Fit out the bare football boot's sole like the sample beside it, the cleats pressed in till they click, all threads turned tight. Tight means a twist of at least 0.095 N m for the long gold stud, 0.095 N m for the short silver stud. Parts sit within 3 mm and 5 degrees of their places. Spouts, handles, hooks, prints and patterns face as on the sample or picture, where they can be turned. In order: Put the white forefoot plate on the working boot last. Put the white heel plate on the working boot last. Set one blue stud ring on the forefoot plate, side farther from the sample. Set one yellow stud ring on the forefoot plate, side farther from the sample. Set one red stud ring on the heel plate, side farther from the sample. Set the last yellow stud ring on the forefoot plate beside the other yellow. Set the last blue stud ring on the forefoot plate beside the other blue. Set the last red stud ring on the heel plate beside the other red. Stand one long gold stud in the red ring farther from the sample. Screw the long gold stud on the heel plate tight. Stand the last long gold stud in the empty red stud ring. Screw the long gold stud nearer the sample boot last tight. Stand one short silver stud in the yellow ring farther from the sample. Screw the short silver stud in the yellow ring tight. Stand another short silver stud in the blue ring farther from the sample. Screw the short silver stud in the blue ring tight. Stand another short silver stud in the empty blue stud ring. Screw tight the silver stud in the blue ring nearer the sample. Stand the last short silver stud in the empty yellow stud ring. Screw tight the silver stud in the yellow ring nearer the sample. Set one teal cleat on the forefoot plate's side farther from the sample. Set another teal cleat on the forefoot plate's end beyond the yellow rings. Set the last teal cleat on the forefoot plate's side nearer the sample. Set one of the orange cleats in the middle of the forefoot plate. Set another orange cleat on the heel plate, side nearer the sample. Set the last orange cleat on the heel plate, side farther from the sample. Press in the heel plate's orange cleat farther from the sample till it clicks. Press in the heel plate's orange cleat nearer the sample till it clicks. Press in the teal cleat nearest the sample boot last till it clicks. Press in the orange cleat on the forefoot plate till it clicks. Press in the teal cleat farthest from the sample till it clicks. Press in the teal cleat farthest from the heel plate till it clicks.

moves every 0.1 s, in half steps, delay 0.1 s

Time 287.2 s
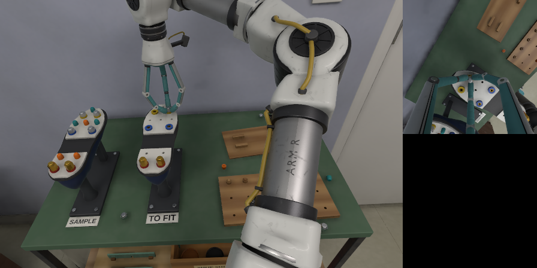C542 R470607389501600500510500401010t500489698i510506699m491508699e537548332

R496494498500554500500t501517494i468492486
R496494500500560500500t502517493m525477485
R496494498502560500500t502517493m524476485
R496494498502552500500t502517493i467494485
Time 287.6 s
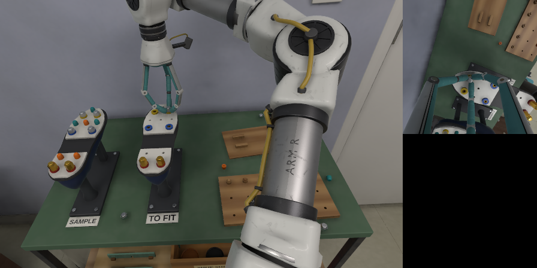C542 R470607389501600499485500401011t500488698i511505699m493509699e537547332

R496494498t502517494i466494485m522475485
Rt502517494i465495485
Rt502517494m522474486
Rt502517494i465496485m521474486
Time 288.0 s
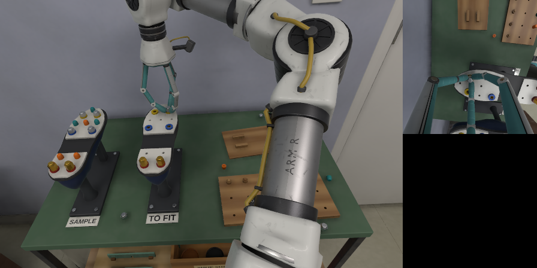C542 R470607389501600500464500407011t500488698i511505699m493509699e537546332

Rt502517494
Rt501513496i476492490m517480490
Rt500504498i491499497m506493497
Rt500499500i500501500m499500500
Rt500499500i500501500m498501500
Rt500499500i500501500
Rt500498500i500502500m498500500
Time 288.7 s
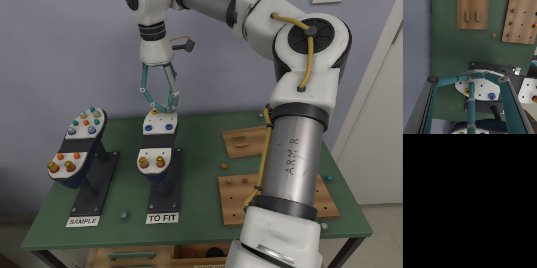C542 R470607389500600500463500407015t500486699i514505700m492510699e537546332

Rt500494500i504505499m494502500
Ri504506499m493501500
Ri503504499m494500500
Ri500501500
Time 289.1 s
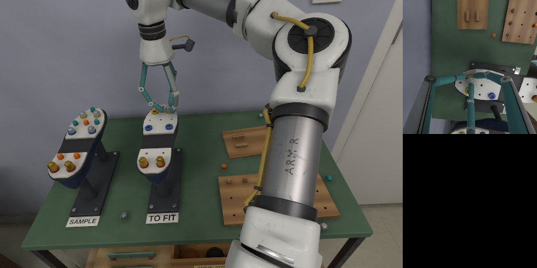C542 R470606389500600500463500407025t500481699i517509699m486512699e536546331

R500496498t500500501m498499500
R508480502500500502500
R522468507500496504500
R555474520504490508500e538508489
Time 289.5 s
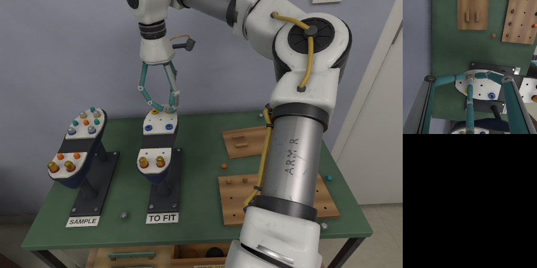C542 R470605390500600500463500407028t500480700i518510699m483510699e537546331

R587496533506484512500e567524484
R613522544508480514500e587540481
R624538548507478516500e595554479
R626546548509476516500e593558477
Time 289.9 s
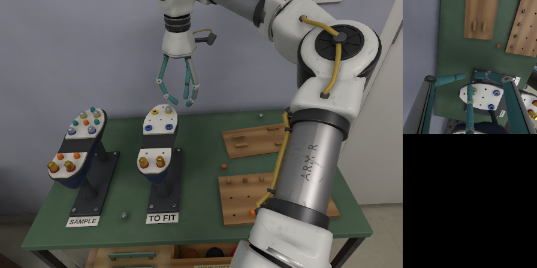C542 R483605395493600502471500404028t500480700i518510699m483510699e545548329

R626550548511476516500
R626552548511476516500
R624550548511476516500
R626552548512476514500
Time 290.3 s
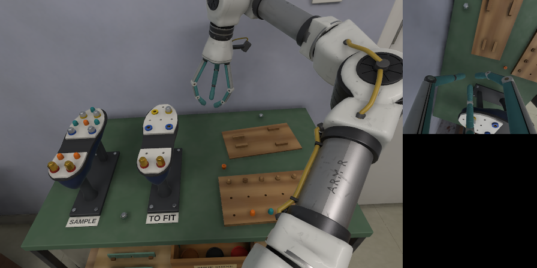C542 R503613404483598506484503401028t500480700i518510699m483510699e560557325

R626552550514476514500
R626550548516476515500
R626552548516478515500
R624552548516478515500
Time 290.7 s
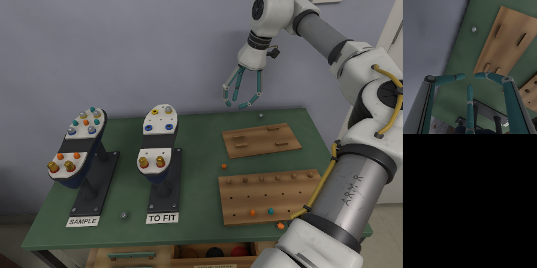C542 R523622412474596510497509400028t500480700i518510699m483510699e569567321

R622556548516478515500
R613564544516478515500
R597570537516480513500
R567570524512486508500
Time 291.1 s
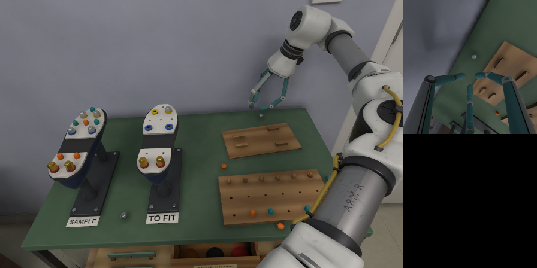C542 R541631420464592513508517402028t500480700i518510699m483510699e572577321

R540564513
R516542505
hold
hold
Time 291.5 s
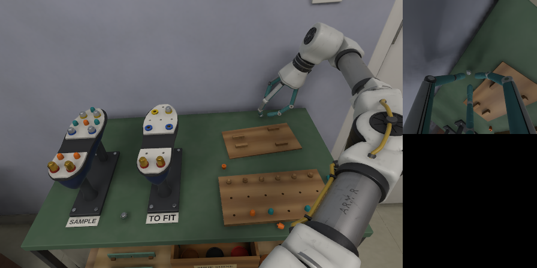C542 R548641423460591515512521403028t500480700i518510699m483510699e573584322

hold
hold
Rt500498500i478487492m498501500
Ri478487491
Ri478487490
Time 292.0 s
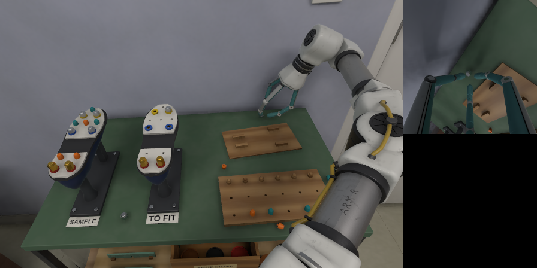C542 R548642423461591515512521403024t500480700i512507698m482511699e573584322

Ri480488487
Ri480489486
Ri481489485
Ri485491485
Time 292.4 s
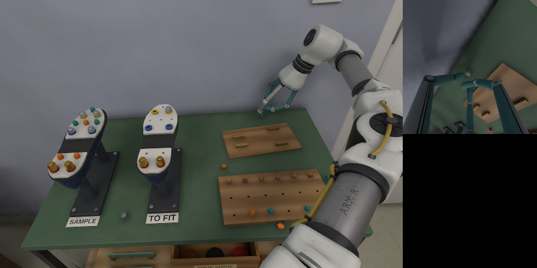C542 R548641423461591515512521403031t500478700i481489681m481511699e573584322

Ri490494488
Ri494497490
Ri497498491
Ri498499491
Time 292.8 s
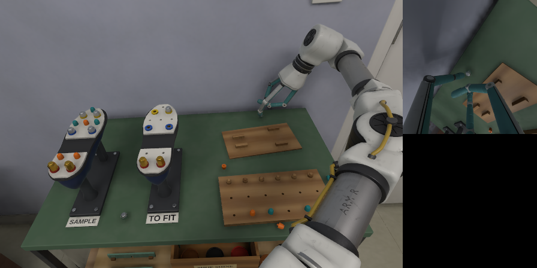C542 R548641423461591515512521403043t500478700i465480664m481511699e573584322

Ri498499491
Ri498499491
Ri499499491
R498506500i500500497e490502510
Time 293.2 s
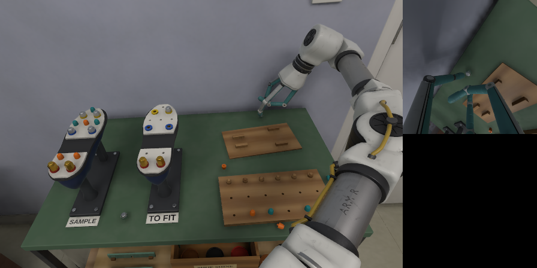C542 R548641423461591515512521403046t500478700i462478651m481511699e573584322

R498520508500502500500i500500497
R500532512i499500497
R498538512
R498532508i500500497
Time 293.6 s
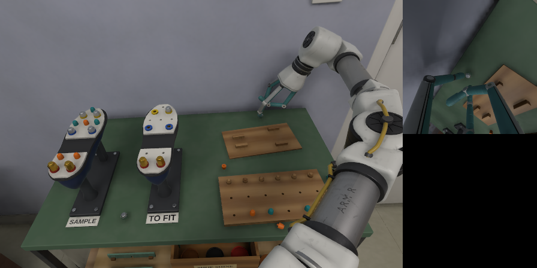C542 R549644425461591515511521403046t500478700i462478645m481511699e572584323

R498518504i500500497
Ri500500497
Ri500500497
Ri500500497
